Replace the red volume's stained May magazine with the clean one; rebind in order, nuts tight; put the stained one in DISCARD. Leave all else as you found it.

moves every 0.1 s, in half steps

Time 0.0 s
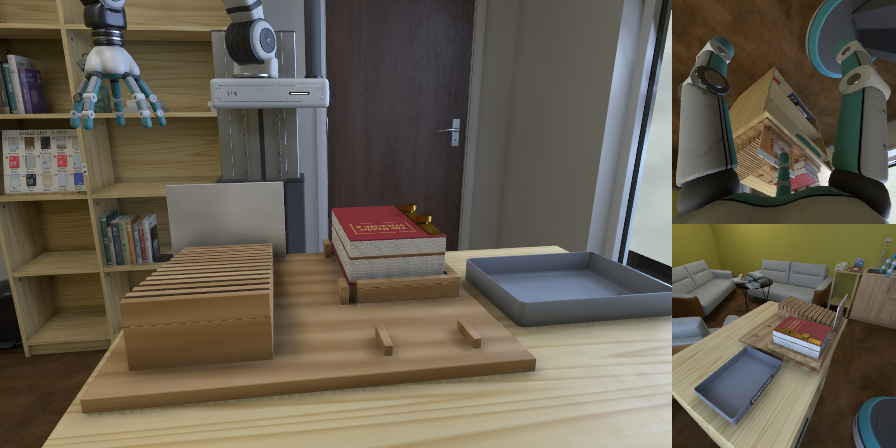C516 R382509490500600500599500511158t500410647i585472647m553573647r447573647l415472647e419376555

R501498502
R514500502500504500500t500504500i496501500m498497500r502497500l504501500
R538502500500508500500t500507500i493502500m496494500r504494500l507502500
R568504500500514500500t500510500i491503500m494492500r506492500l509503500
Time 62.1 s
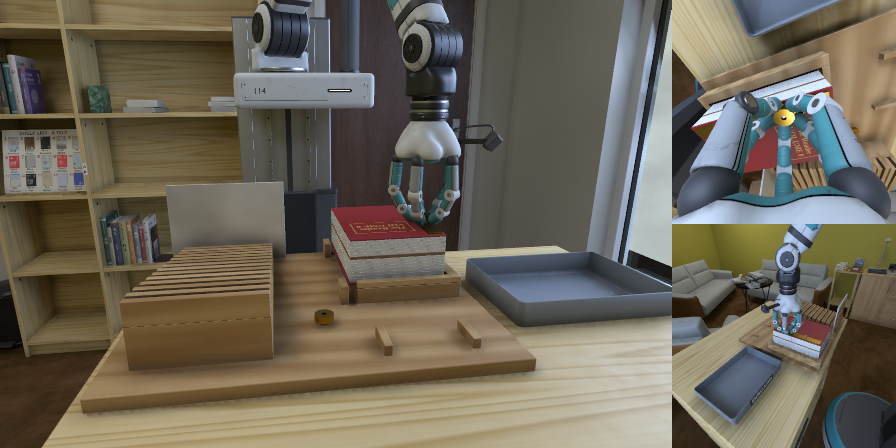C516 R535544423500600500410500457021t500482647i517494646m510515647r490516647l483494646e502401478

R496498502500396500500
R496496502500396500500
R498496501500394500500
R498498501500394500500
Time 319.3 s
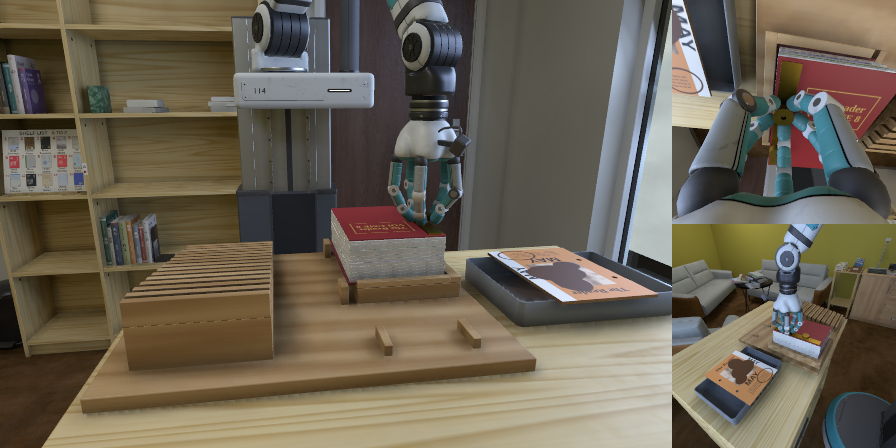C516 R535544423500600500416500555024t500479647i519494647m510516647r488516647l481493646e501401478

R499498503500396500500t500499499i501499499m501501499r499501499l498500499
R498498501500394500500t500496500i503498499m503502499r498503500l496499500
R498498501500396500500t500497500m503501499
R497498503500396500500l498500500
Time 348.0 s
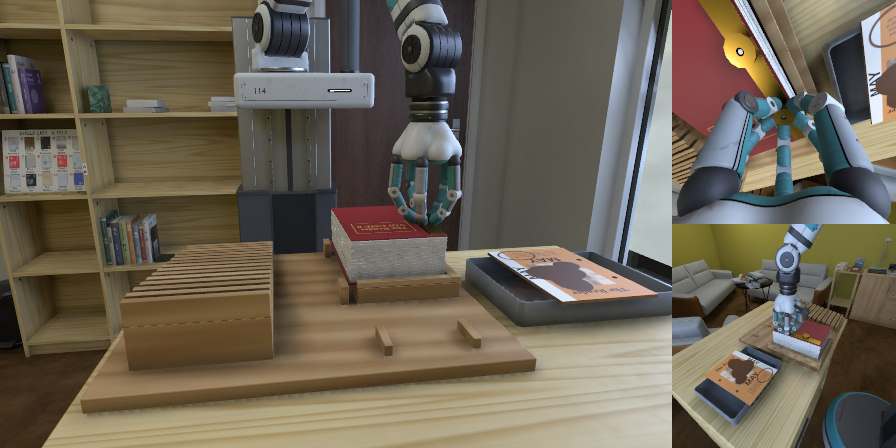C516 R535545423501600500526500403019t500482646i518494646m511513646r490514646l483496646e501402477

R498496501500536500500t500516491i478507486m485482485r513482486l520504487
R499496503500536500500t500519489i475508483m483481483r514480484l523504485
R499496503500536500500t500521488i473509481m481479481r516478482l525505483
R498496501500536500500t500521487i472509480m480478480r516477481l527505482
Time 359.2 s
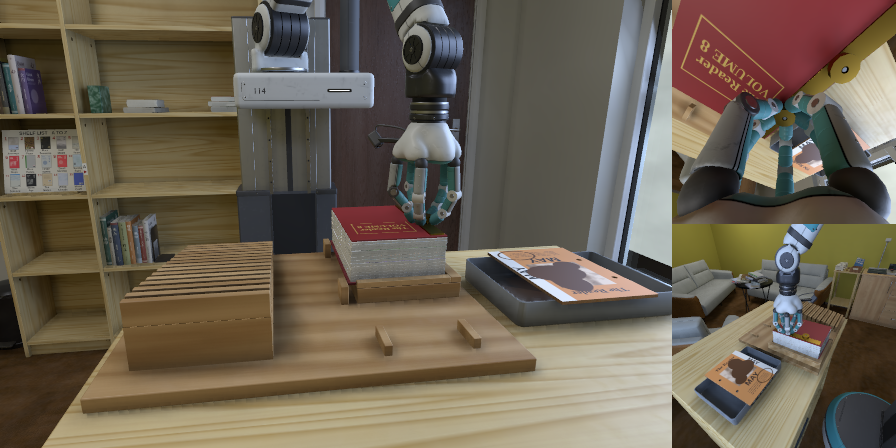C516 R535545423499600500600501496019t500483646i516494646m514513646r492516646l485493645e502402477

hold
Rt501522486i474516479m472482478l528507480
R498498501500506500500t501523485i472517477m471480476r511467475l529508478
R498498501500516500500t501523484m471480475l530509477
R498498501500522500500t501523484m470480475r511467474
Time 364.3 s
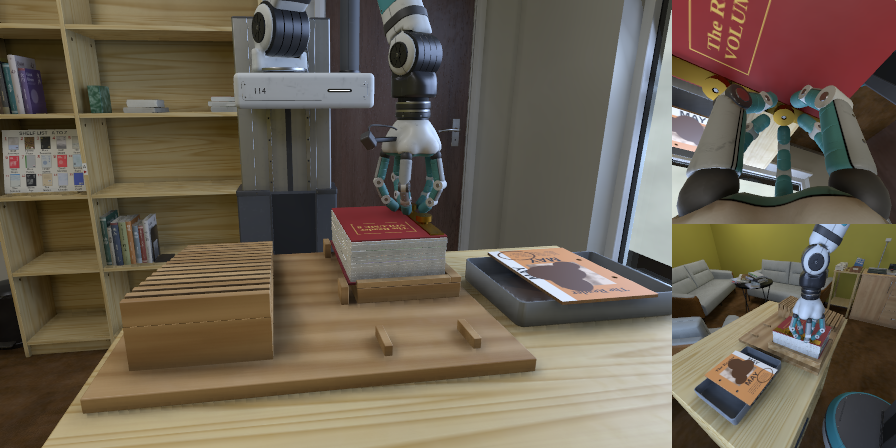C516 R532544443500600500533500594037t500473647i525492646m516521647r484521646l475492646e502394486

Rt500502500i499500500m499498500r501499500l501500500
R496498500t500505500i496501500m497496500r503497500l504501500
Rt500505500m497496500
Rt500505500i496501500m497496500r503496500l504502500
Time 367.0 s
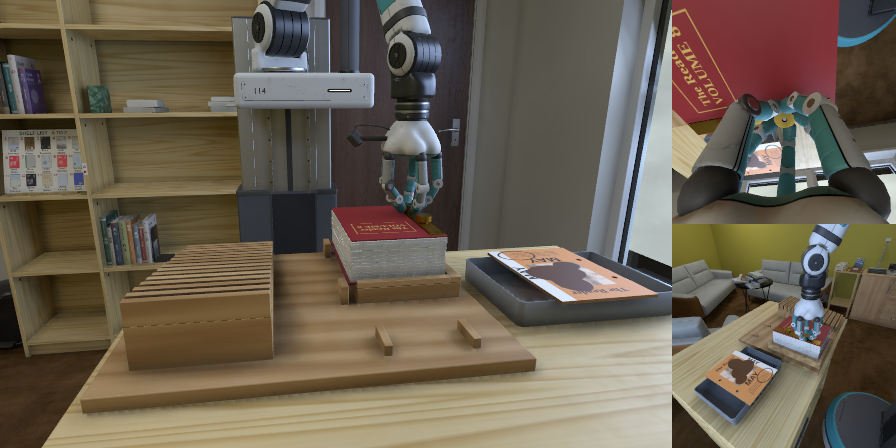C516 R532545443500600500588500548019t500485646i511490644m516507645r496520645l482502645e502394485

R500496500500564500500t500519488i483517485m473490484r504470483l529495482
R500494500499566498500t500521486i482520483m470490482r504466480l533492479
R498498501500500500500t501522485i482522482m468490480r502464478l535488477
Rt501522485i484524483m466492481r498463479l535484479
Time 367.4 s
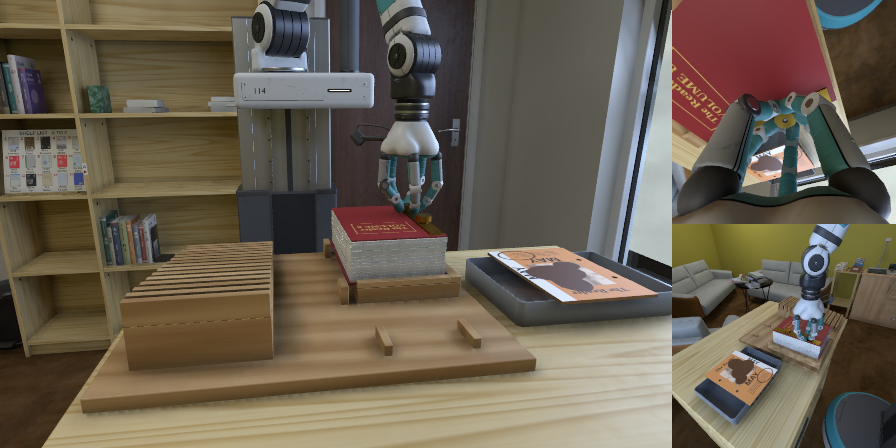C516 R531545443499600500595501532019t500486646i509489644m517505644r499520645l482503645e502394485

Rt501522486i485525483m465493481r497462479l535483479
Rt501522485i485526482m465494481r497462478l536483477
Rt501522485i485527482m465495481r497461478l536481477
Rt502522485i486528482
R498498501500508500500t502524483i484529480m463494479r498459475l538480474
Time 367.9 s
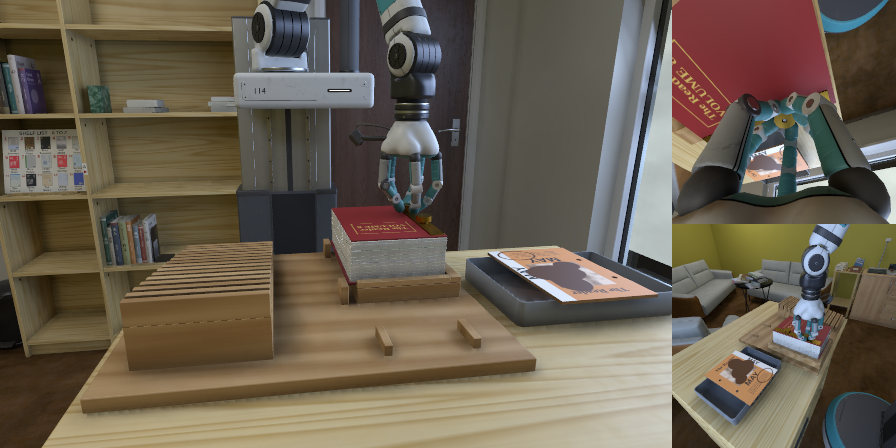C516 R531545443500600500595500532019t500486646i510490644m516505644r498520645l482503645e502394485

R498498501500518500500t502524483l539480474
R498498501500524500500t502524483
R498498501500526500500t502524484
R498498501500522500500t502524484i483529480r497458475
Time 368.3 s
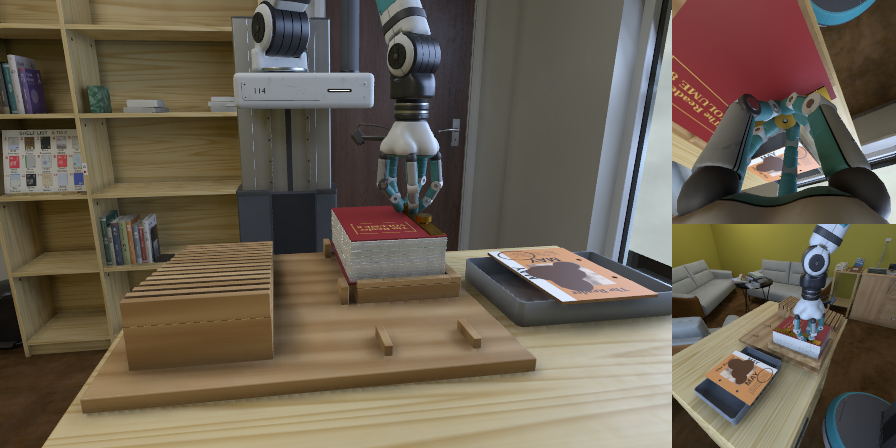C516 R531545443499600500598501520019t500486646i510490644m517505644r500521644l482504645e502394485

R498498501500492500500t502524483m462494478
Rt502524483
Rt502524483
Rt502523484
Rt502523483
Rt501513493i488514490m481491489r504475487l524490488
Rt500500501i499500500m500499500r500499500l501500500
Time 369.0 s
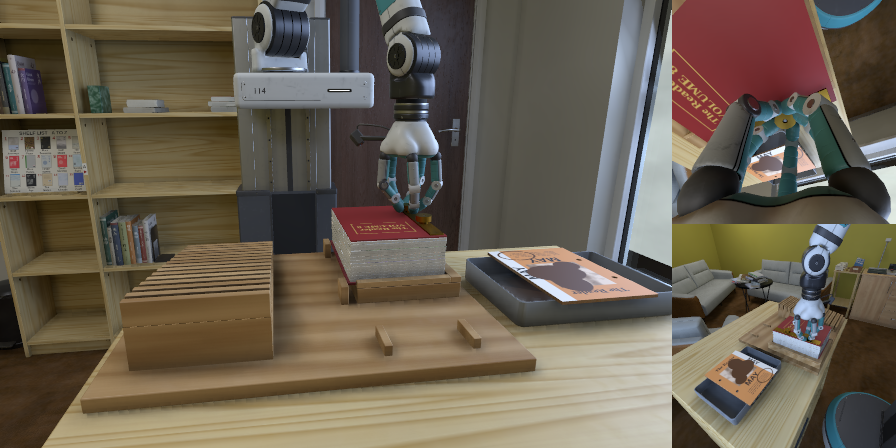C516 R531545443499600500596501526019t500486645i510491644m517505644r499521645l481504645e502394485

Rt500499500i501500500m500501500r500501500l499500500
Rm499502500r499501500
Rt500500499r498500500l499499500
Rt500500499i501501500m499502500r498500500
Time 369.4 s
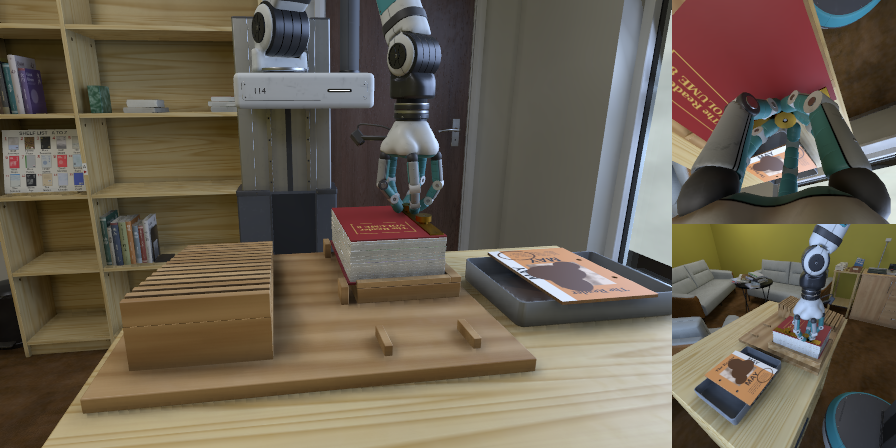C516 R531545443499600500597501525024t500483646i512489645m519506644r500524645l480504645e502394485

Rt500496499i505501500m500506500r495503500l496497500
Rt500492500i511501501m500513501r489504501l492493501
Rt500492500i513501501m501514501r487504501l490491501
Ri509502502m498512502r489499502l492491502
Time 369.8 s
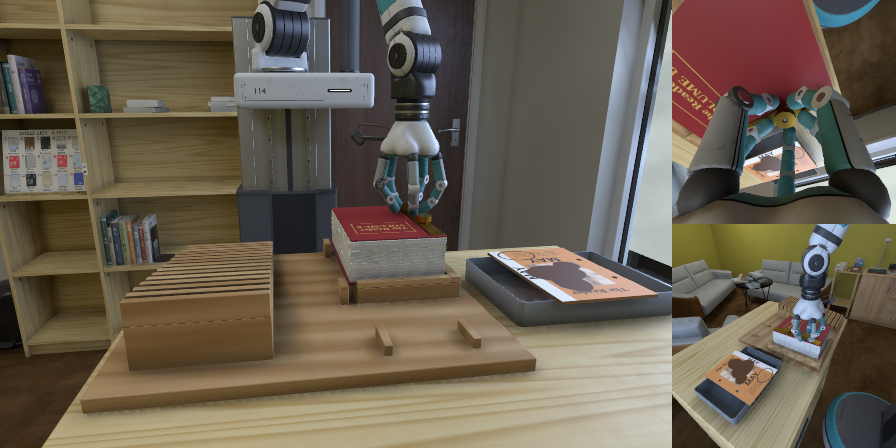C516 R531545443499600500597501524037t500475646i523490645m519518645r489527646l473498645e502394485

Ri504501501m497505501r494496501l494491501
Rt500499501m497502501r498495501l497491501
Rm498500501l499491501
Rm498501501l501493501
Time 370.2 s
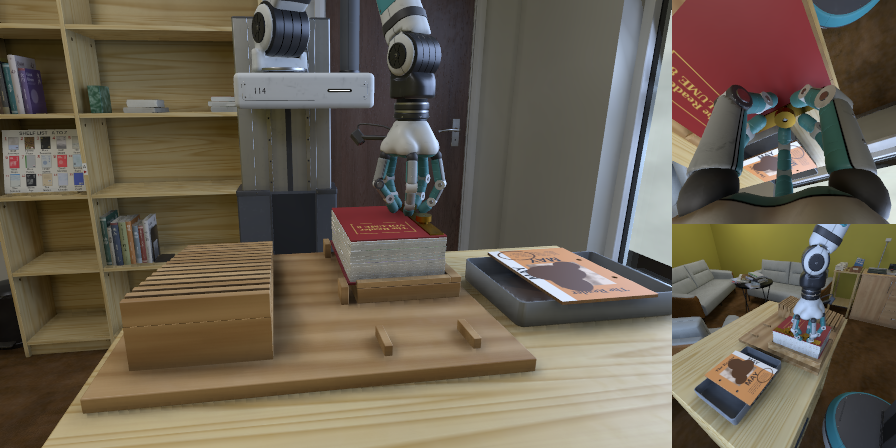C516 R531545443499600500597501525037t500474647i525491646m517521646r485522647l470488646e502394485

Rr500499500l501496501
Rm498501501l502499501
hold
R499488503500504500500l502500501
R503464501500510500500l502501501
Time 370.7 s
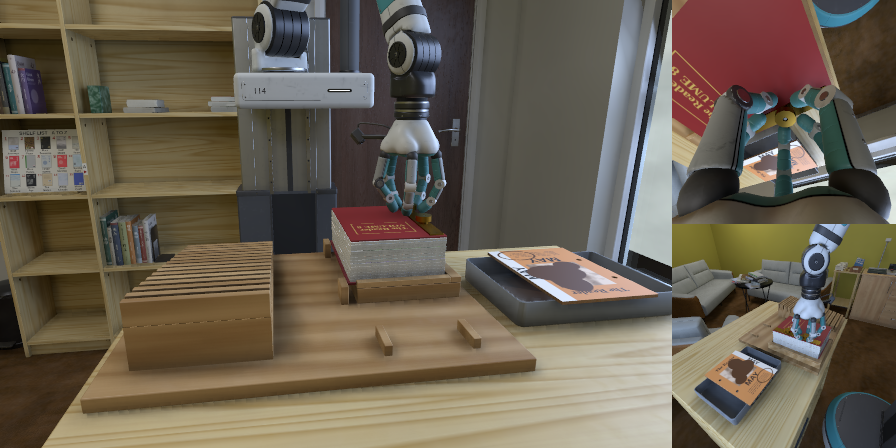C516 R531544443499600500597501523036t500474647i525491646m515521647r485521647l472486647e501393486

R516452493500532500500l502504500
R537460481499566498500m501500500l502505499
R552478474499588498500
R556492472500596500500m501500499
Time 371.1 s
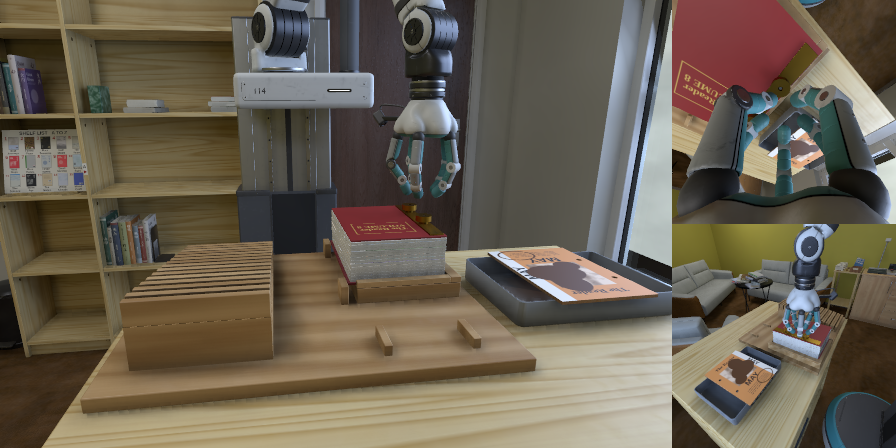C516 R539536439500600500598500480037t500474647i525491646m515522647r485521647l474491647e502392488

R556498472498598501500
R556498472497598499500
R554496473499598498500
R554498473499600498500
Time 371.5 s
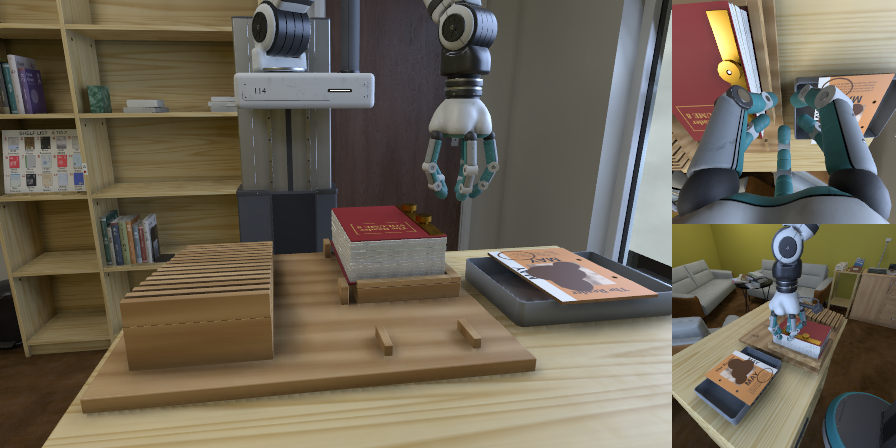C516 R552536433499600499559500419037t500474647i525491646m515522646r485521647l475491647e508398486

R556498472497598499500
R556498472497598499500
R554498473499598498500
R554498473499598498500
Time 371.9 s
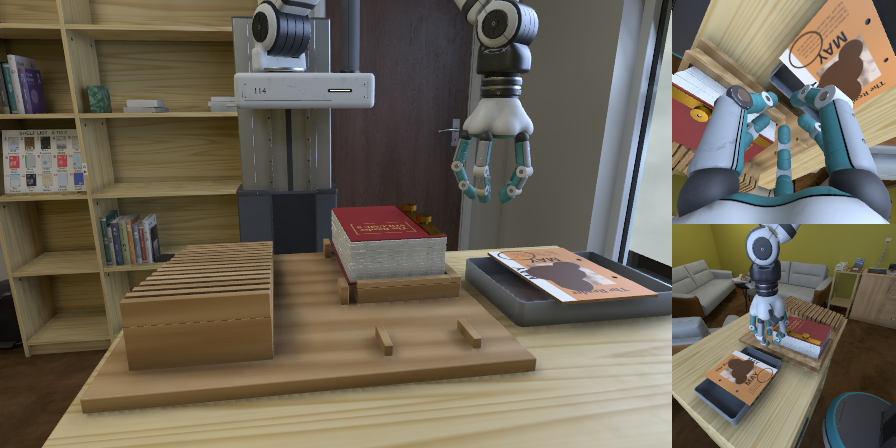C516 R563536427498600499497499400037t500474647i525491646m515522646r485521647l475491647e514405483

R556498472497598499500
R556500472497600499500
R554502473497598499500
R550522475497588499500
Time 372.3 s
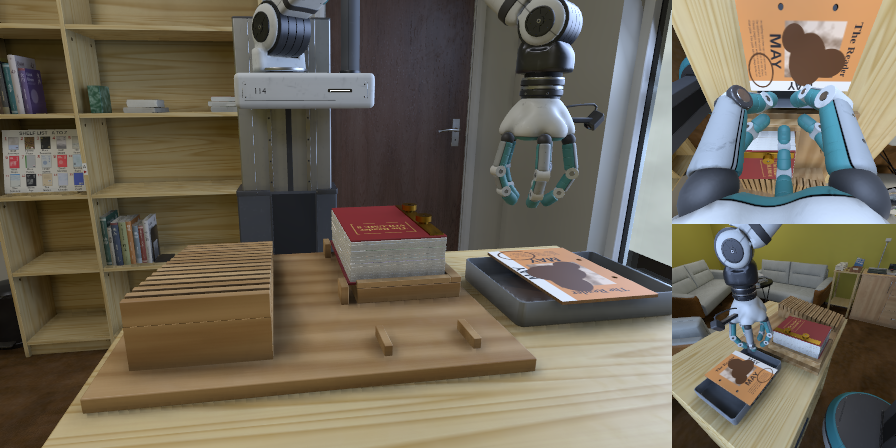C516 R576537421498600499430498429037t500474647i525491646m515522646r485521647l475491647e520415481

R545548477499576498500
R534566482499558498500
R525572487497542499500
R520568491497530499500
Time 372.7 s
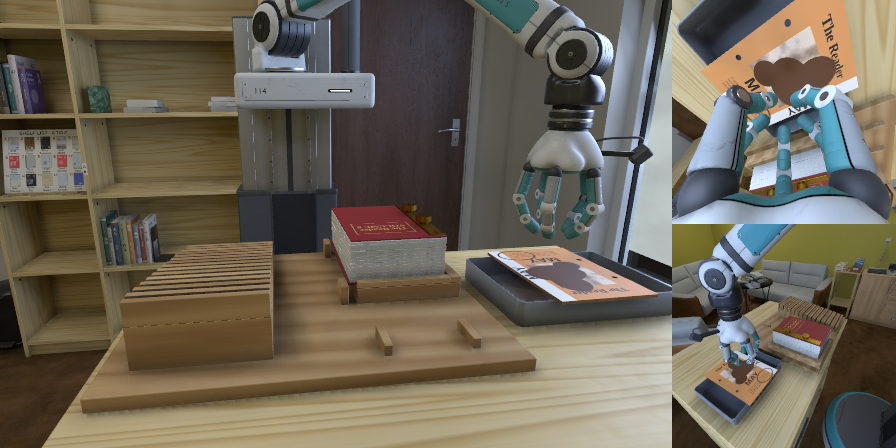C516 R585548416497600500404497473037t500474647i525491646m515522646r485521647l475491647e526432477

R515556493499524498500
R507532497499514498500
R502510499
hold
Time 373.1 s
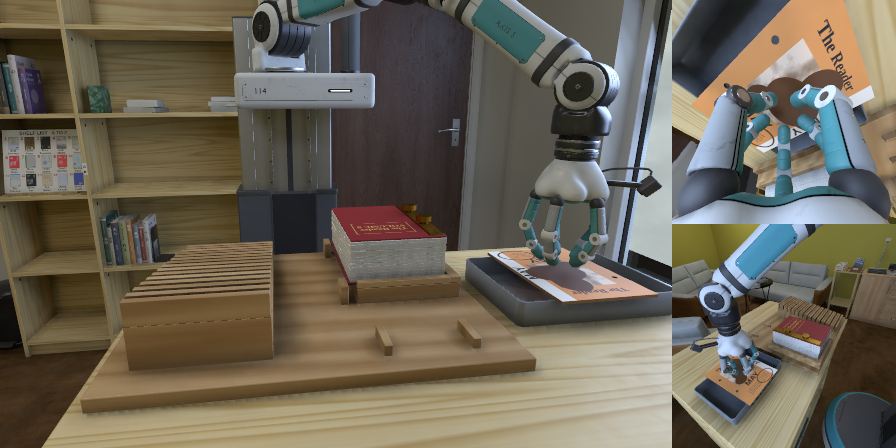C516 R588559414498600500401498488037t500474647i525491646m515522646r485521647l475491647e527441475

R497496503500500500500
hold
hold
Rt500490502i509498503m506508503r494508502l491498502
Rt500462505i536489506m522530506r478531505l464489505
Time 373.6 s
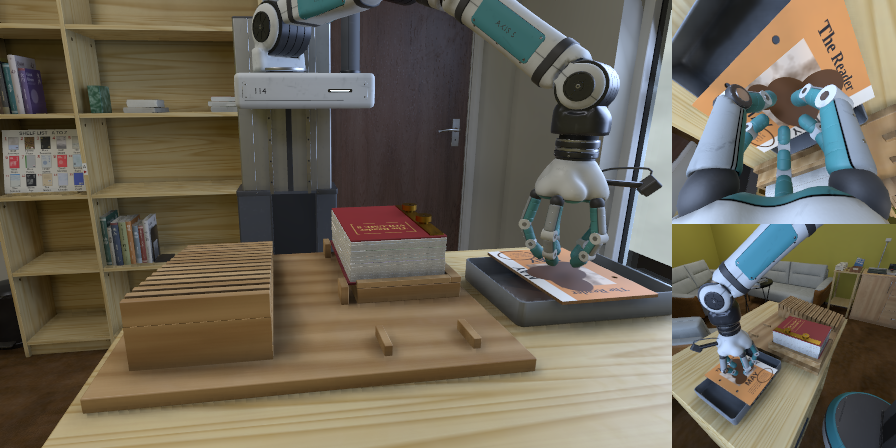C516 R588559414498600500401498488046t500468648i529490648m518525648r482525648l471490648e527441476

Rt500432495i566479495m541556495r459556495l434479495
Rt500425480i575476481m546563481r454563481l425476481
Rt500446475i556482476m535548476r465548476l444482476
Rt500473483
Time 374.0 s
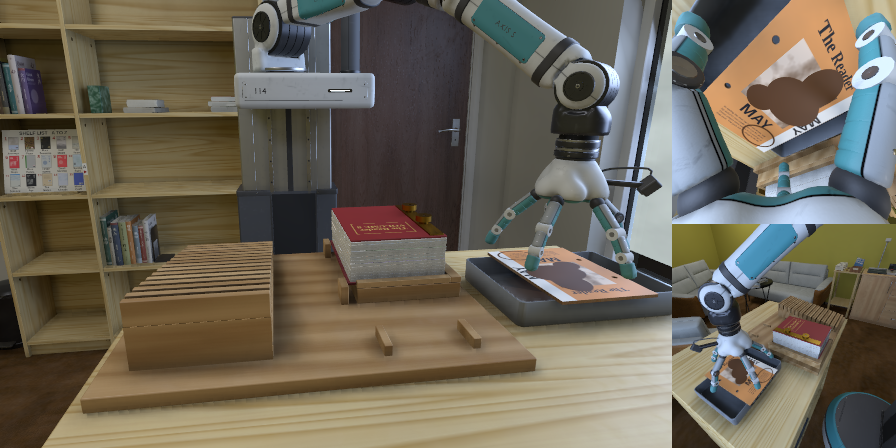C516 R588558414498600500401498488158t500393635i601467638m563586638r438586638l399467638e527441476

hold
Rr498503497
Rt500493494
Rt500499498
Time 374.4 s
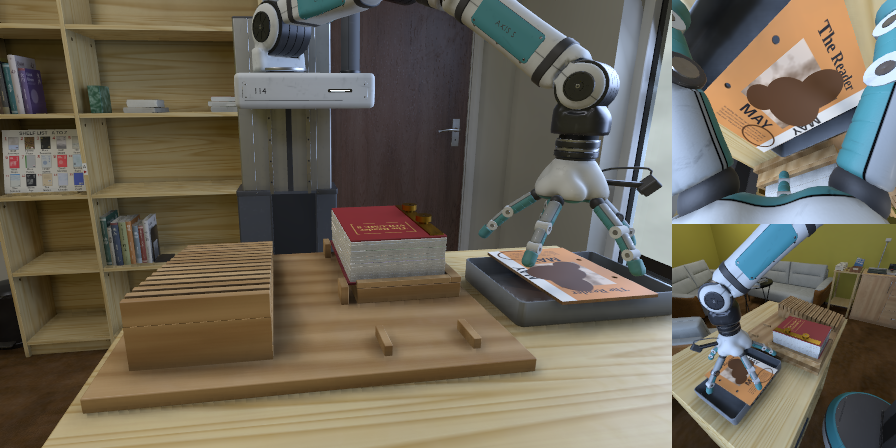C516 R588558414498600500401498488158t500383628i611464630m570596629r431596629l389464630e527441476

Rt500500499
R498502501
R498516501499498498500
R496530500
R494536501499496498500
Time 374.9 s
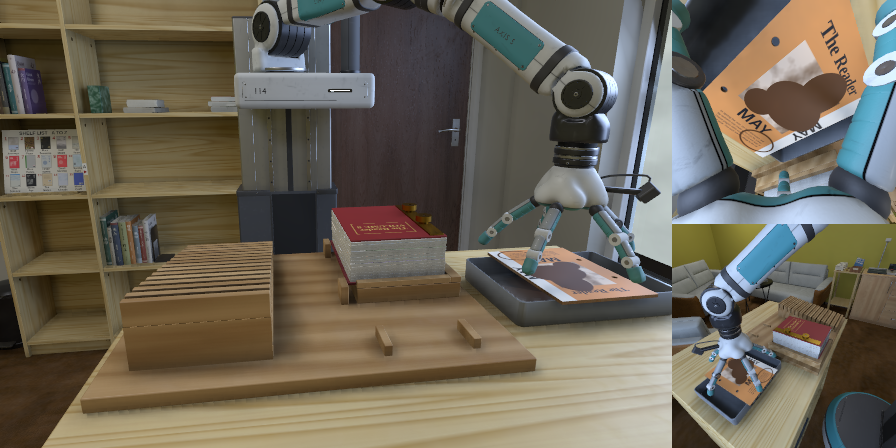C516 R588562414498600500401498487158t500383627i611464630m570596629r431596629l389464630e528444475

R496534500501496497500
R496528502
R496520502
R498510501
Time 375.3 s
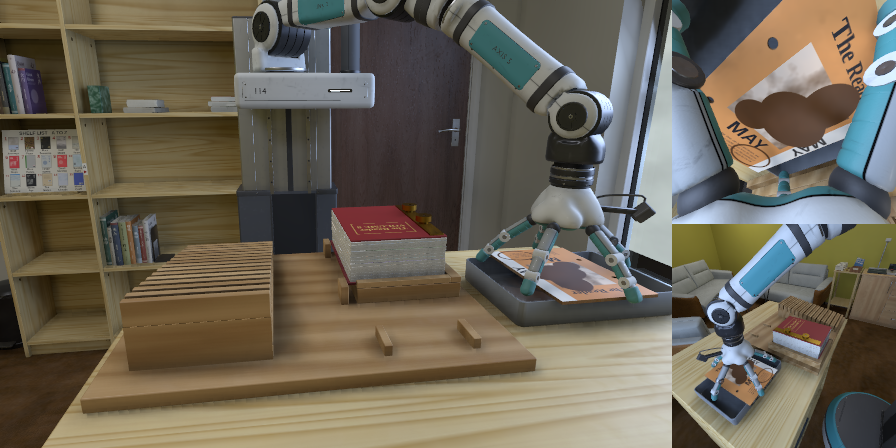C516 R588568414499600500401499485158t500383627i612464629m570596629r431596629l389464629e528450474

Rl499499499
R497502503i501499499
R497502503498500501500
hold
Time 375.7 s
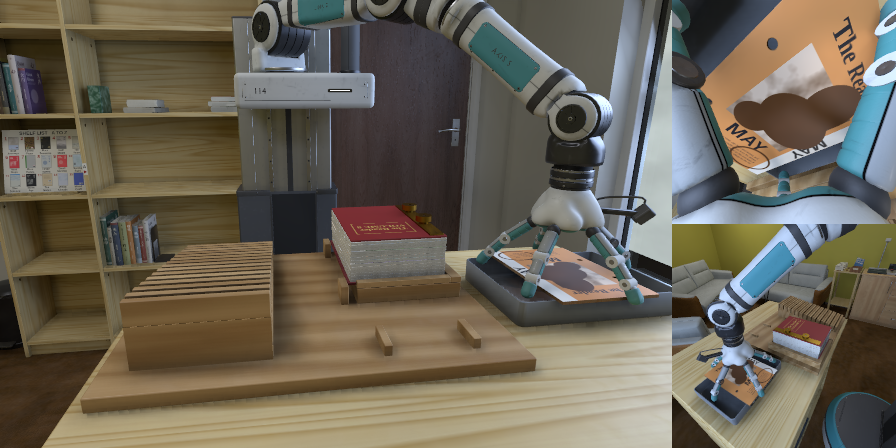C516 R588569414500600500401500485158t500383627i613464628m570596629r431596629l387464628e528450474

Rl500499500
Rl501500500
Rt500501501m499498501r501499501l501500501
Rt500508507i500500501m495493507r505493507
Rt500517514i501500500m489485513r511485513l501500501
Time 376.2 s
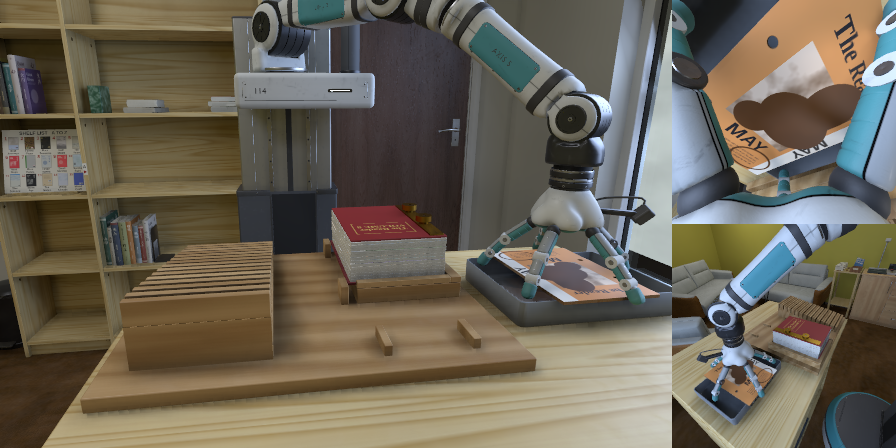C516 R588570414499600500401499485158t500388631i615463627m567592632r433592632l387463628e528450474

Rt500523516m486481515r514480515l503501504
Rt500519513i498501502m488483512r512483512l501500501
hold
Ri497500502l500500499
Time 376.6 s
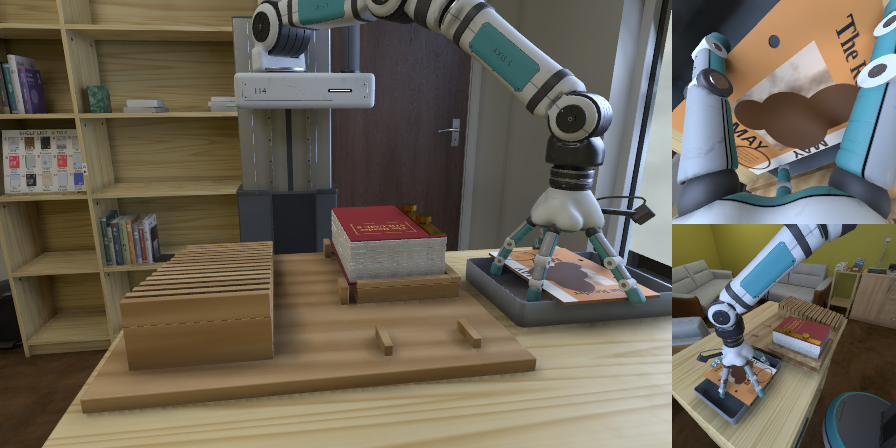C516 R588569414499600500401499485158t500407646i615463627m555575645r446575645l387463629e528450474

Rt500503501i497500502m498497502l500500501
Rt500504501i497500503r502497502l499500499
Rt500505501m497497502r502496502
Rm497496502l501500500
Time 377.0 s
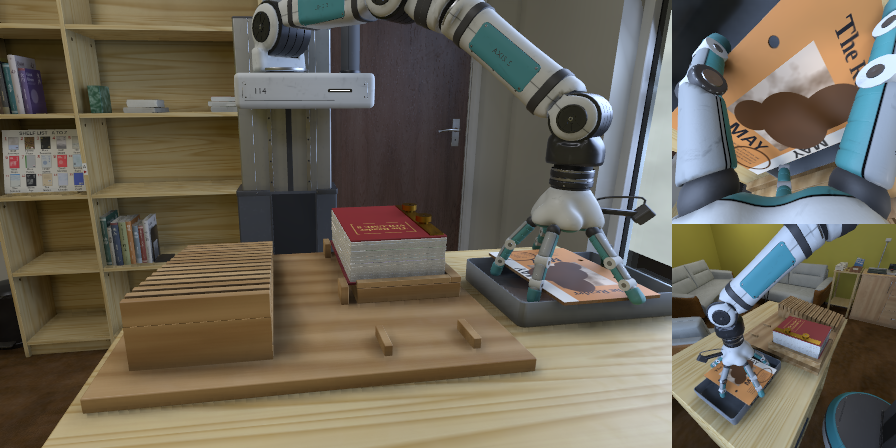C516 R588569414499600500401499485158t500408646i615463627m554575646r446575646l386463628e528450474

R496500502t500505502r503495502l501500501
Ri498500501m497495502
Rt500509503i497501503m496493503r505493503
Rt500521505i496501504m490485505r510485505l505501505
Rt500533506i493502506m484477507r517477507l506502505
Rt500536506i492502507m482473507r518473507
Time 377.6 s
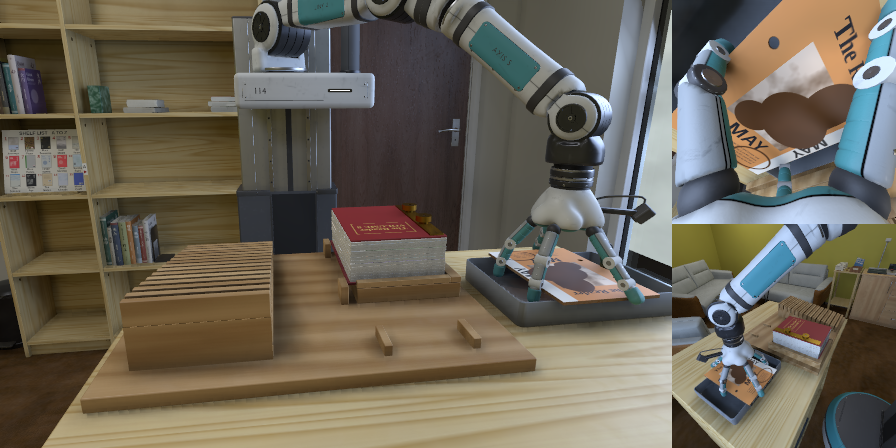C516 R588569414499600499401499485158t500413647i613464629m550572647r451572647l387464629e528450474

Ri493502506m484473506l506502505
Ri494501505m487473506r513473506l506501505
Rm489473506r512473506
hold
R496500502m491473505r510473506
R497488503
R497476503500496500500m492472505r509472505
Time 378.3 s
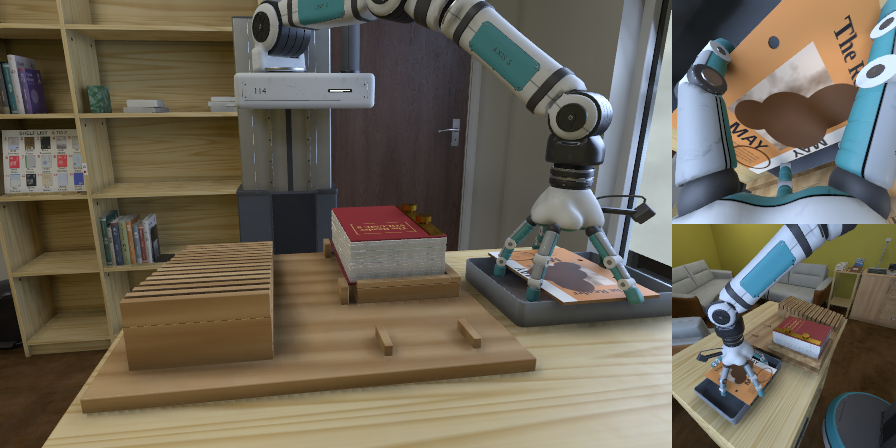C516 R588569414499600500401499485157t500412647i613464629m547571648r452572647l388464630e528449474

R500468500499480498500
R498472501502462499500m493472505r508472505
R500480500502442499500
R502490499500428500500m494472505r507472505
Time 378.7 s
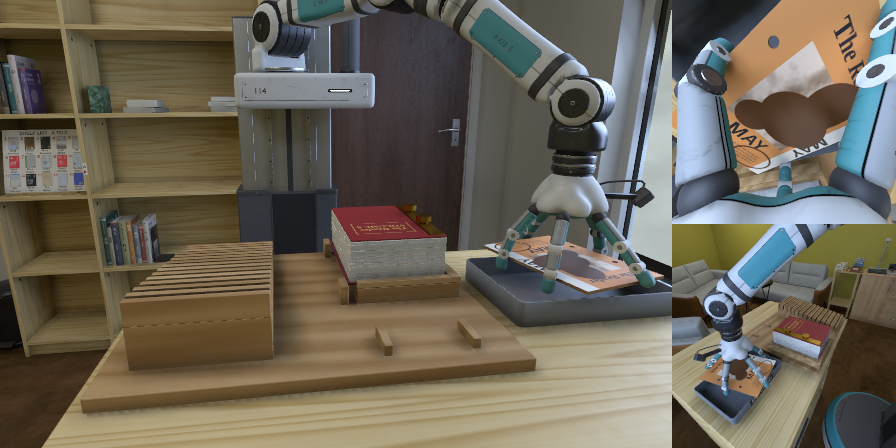C516 R588564414500600500409500458157t500412646i613464629m548571648r452571647l388464630e527445475

R502494499500424500500
R502496499500424500500m495471505r505471505
R502494499499424498500
R502494499499422498500
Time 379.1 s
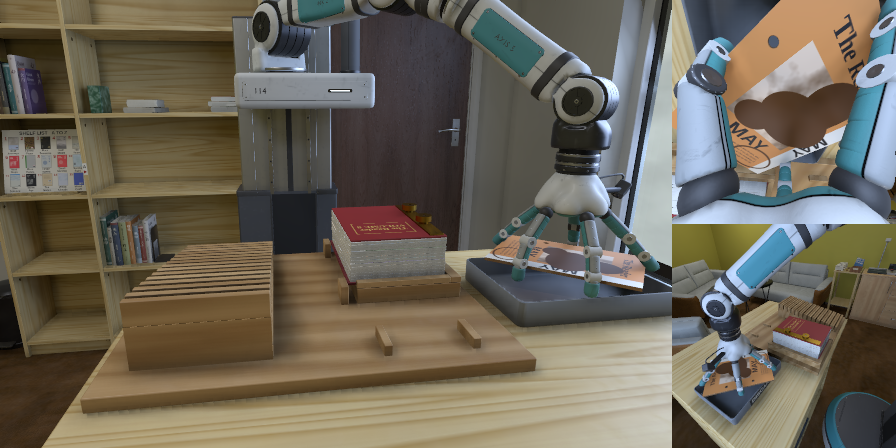C516 R589563413500600500447500415157t500411646i613464629m548570648r451571647l388464630e527446475

R502494499500422500500
R502496499502426499500m496472505r504472505
R502496499502436499500
R500496500500448500500m497472505r503471505
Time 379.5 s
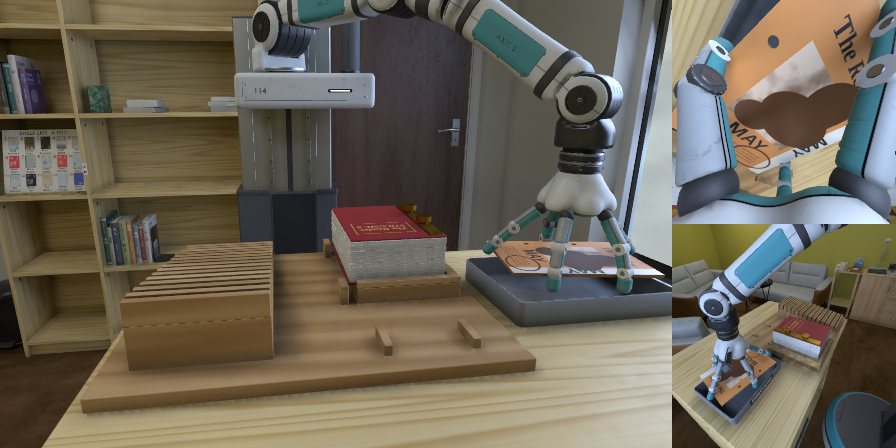C516 R590563412500600501500501400157t500412646i613463629m549571648r451571647l388464630e527448474

R498496501500470500500
Rm498471505r503471505
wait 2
Rt500536505m498471504r502471504
hold
